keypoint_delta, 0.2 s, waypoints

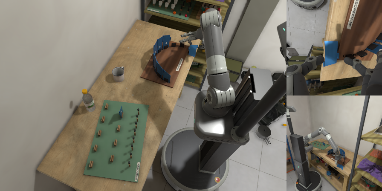R 411 1244 1300, -25 96 12, -94 -27 22, 58, tips 0 -42 165, 30 124 157, 0 40 168, -30 125 157. Base. Camera 1338, 0 83 55, 100 0 0

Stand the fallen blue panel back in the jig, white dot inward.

R521521545494499506503501504t500500501i500500500m500499500r500500500 B501500500
